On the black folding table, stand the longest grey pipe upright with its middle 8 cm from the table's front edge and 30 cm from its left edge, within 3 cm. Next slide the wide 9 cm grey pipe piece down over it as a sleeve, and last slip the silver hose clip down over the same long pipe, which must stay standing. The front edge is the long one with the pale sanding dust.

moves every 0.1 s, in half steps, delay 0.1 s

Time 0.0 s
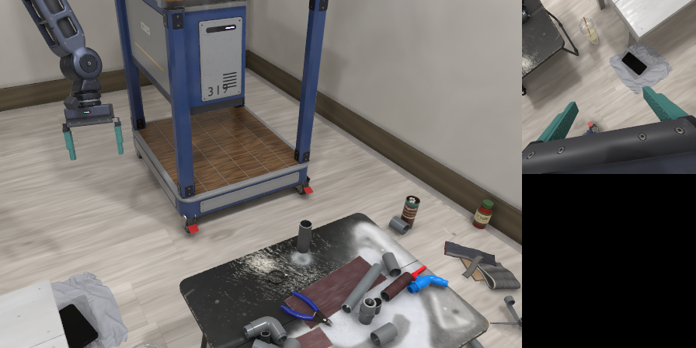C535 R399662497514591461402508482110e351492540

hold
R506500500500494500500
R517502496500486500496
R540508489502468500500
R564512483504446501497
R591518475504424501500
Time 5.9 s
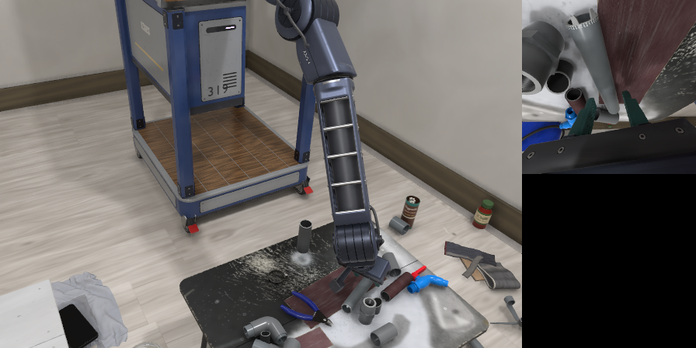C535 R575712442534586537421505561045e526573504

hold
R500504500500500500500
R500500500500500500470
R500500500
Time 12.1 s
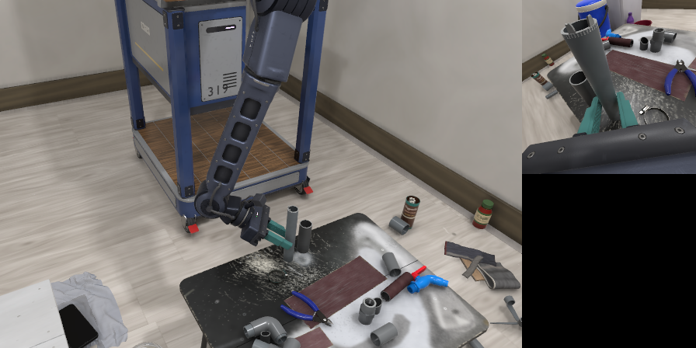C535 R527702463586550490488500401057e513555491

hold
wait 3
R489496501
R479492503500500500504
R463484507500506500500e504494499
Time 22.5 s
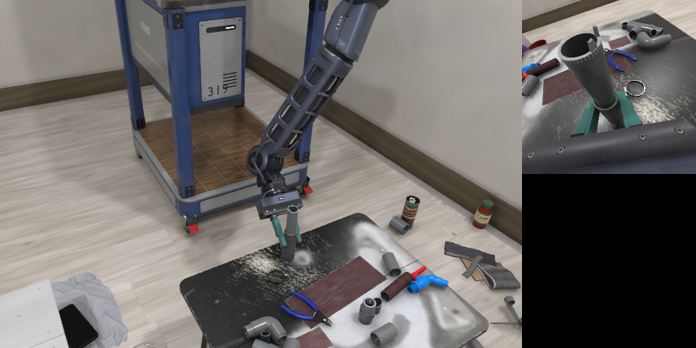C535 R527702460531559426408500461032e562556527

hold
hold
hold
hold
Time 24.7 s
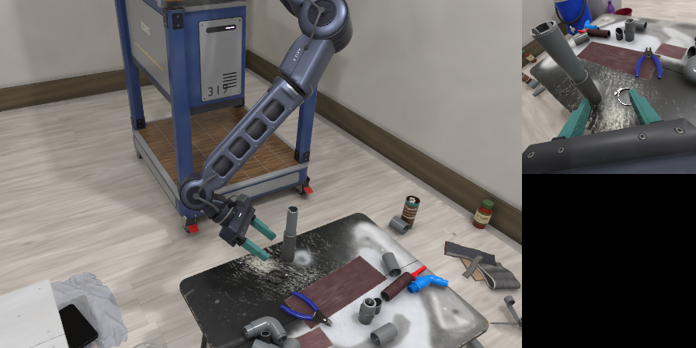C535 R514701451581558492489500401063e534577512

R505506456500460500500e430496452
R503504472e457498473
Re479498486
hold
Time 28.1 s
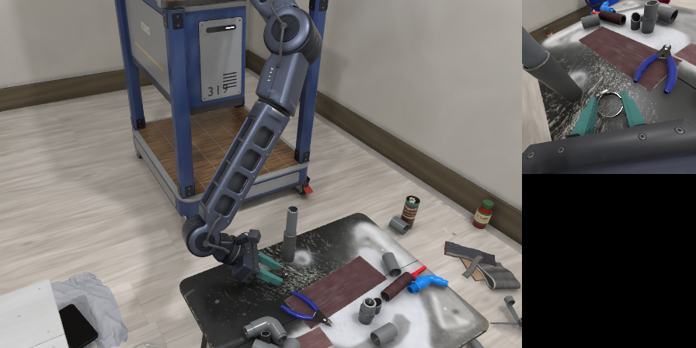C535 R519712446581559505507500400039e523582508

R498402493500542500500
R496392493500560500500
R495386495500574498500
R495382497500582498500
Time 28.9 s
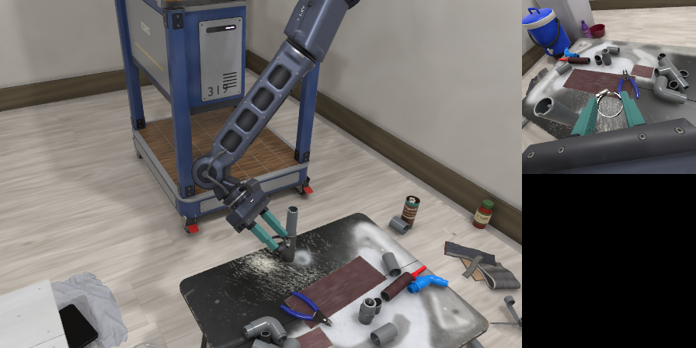C535 R518679445567558454443499418039e545539505

R530412569500580500500
R541442584500572500500
R543476583500556500500
R538500571500542500500
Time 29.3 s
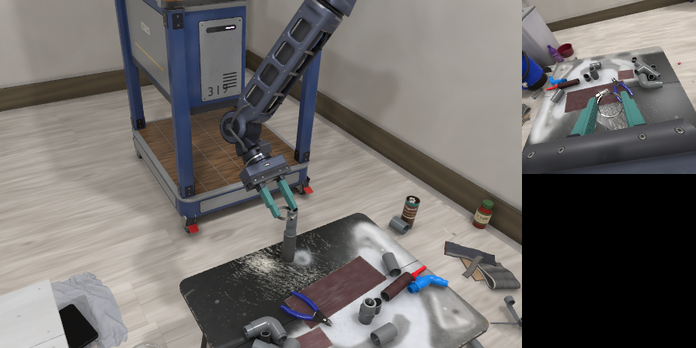C535 R522665454542558431415500448039e557520514

R528514546
R516518527
R508516510
R503510505500502500500
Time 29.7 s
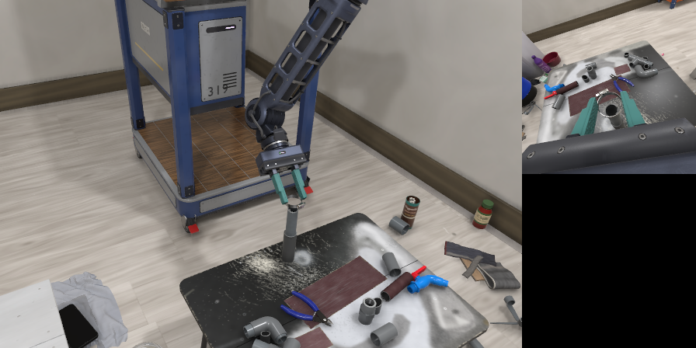C535 R527667462532559426408500460039e561520518

hold
hold
hold
R500502498
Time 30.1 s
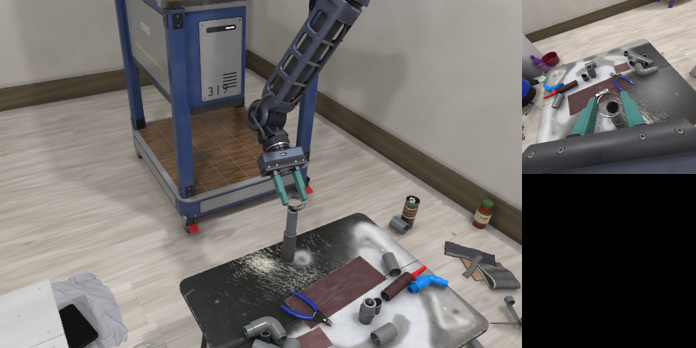C535 R527668462532559425408500461039e561521518

R500508498502500500500
R500520498
R499534498e492526492
R499554498e490548491
R498570500e487564493
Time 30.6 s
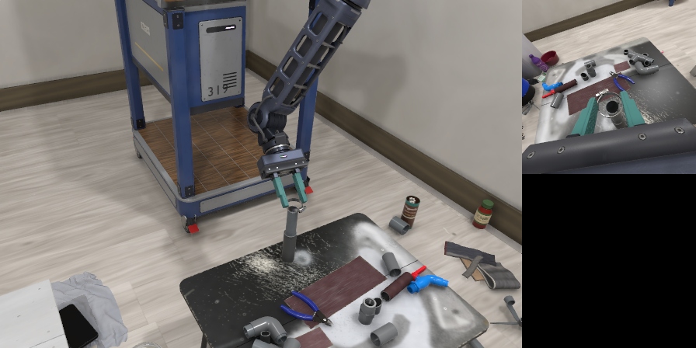C535 R527671462532559426408500461039e561524518

R500584500e488580497
R500588500e502592515
R500578500e514588528
R500560502e520574536
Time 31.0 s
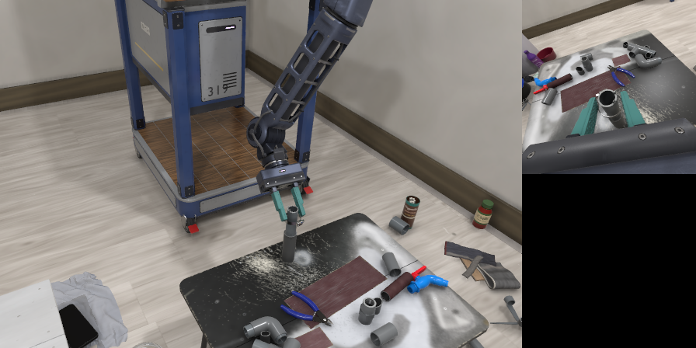C535 R527683461532559426408500461039e560537519

R500536502e516546529
hold
hold
hold
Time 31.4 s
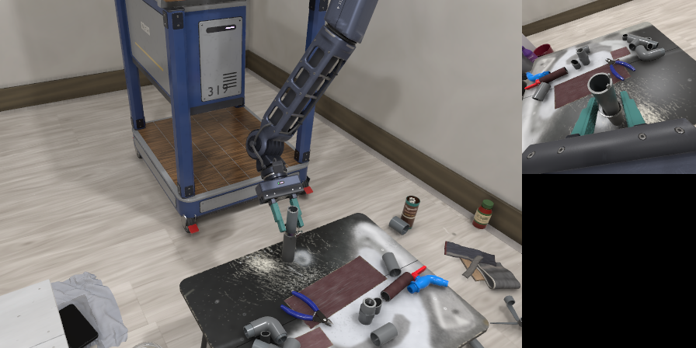C535 R527689462532559426408500461039e562542522

hold
R502502500
R502504500
R500514500
R500524502
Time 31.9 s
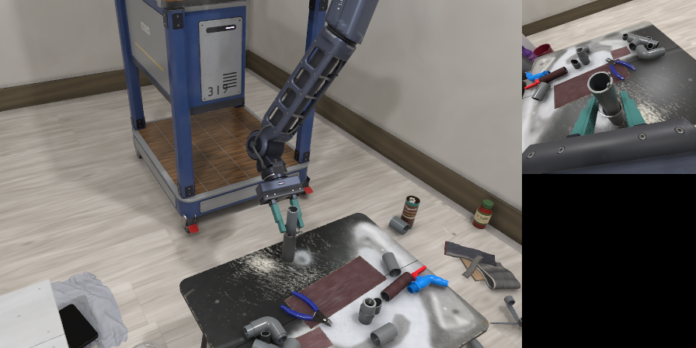C535 R527690462532559426408500461039e562543522

R500548502
R500568502e485564502
R500596502500500500500e475584502
R500608502502500500505e468592502
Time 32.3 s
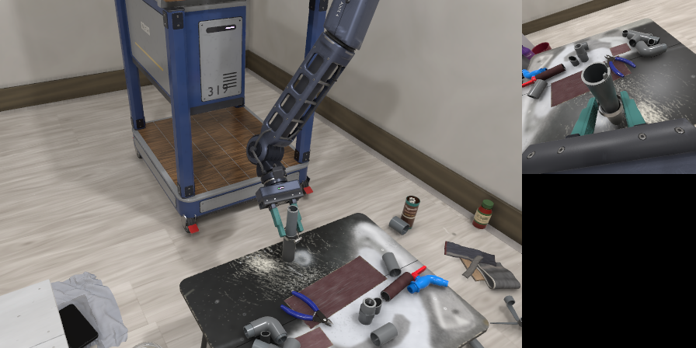C535 R527698462532558425408500461040e561551523

R500602498e468588502
R500580500500500500504e476570506
R498554501
R498532501500500500524
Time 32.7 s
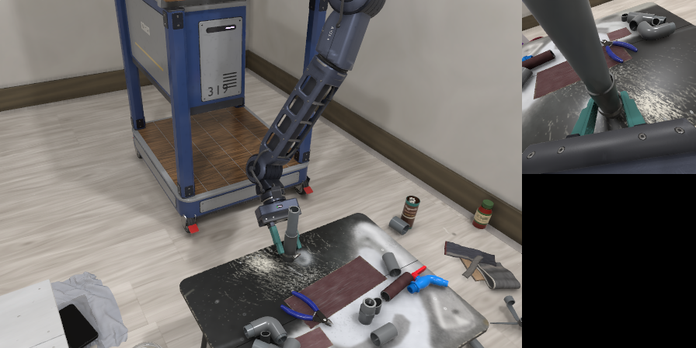C535 R527712462532559426408500461039e556563524

R500514500
hold
hold
hold
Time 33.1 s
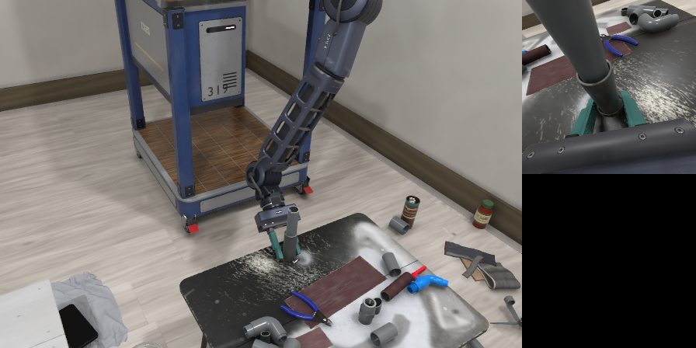C535 R527714462532559425408500461064e556565524

hold
R500500500
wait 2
R496496507
R492488516500500500503
R486476532
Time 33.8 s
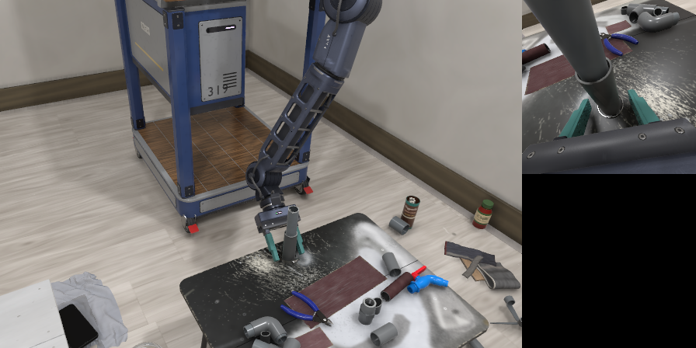C535 R526713462532559426408500461064e556564524

R480462547500500500511
R474442562e525460508
R469424573500500500522e531448508
R469414575e531440508
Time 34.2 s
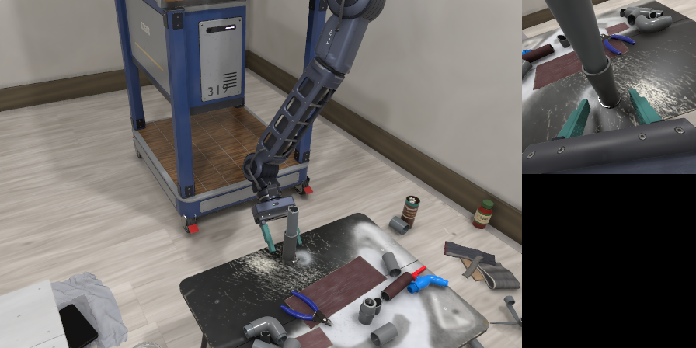C535 R523708469532559426408500461084e559559525

R472416569500500500505e531442510
R479428552e523452508
R484446537e517464506
R490468522
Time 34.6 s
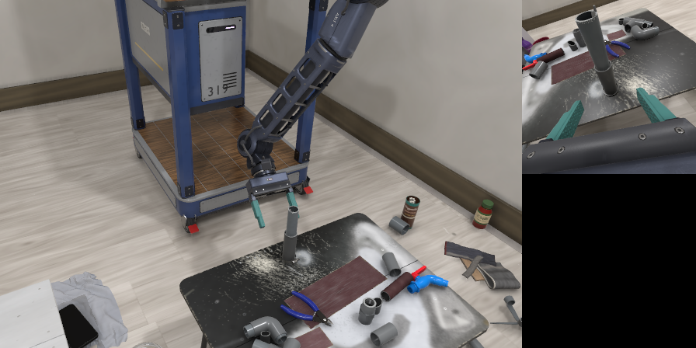C535 R519695479531559426408500461091e563551527

hold
hold
hold
R500498500
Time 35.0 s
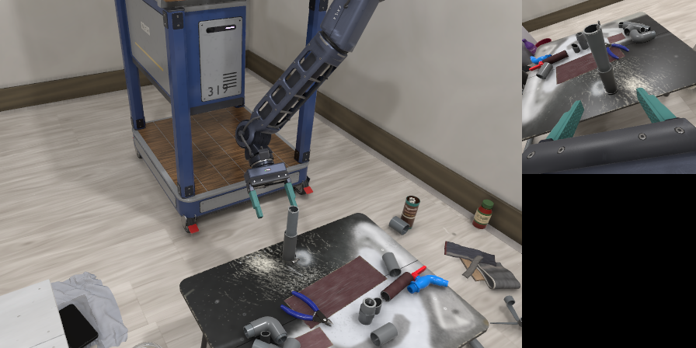C535 R518693481532559426408500461091e564550527

hold
hold
hold
hold
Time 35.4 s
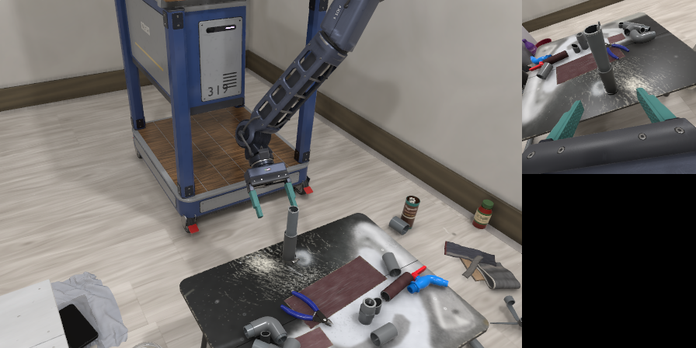C535 R519692481532559426408500461091e564550527

hold
hold
hold
hold
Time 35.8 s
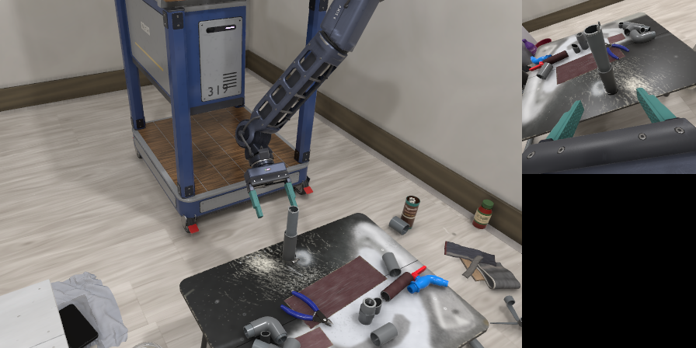C535 R519692481532559426408500461091e564550527

done
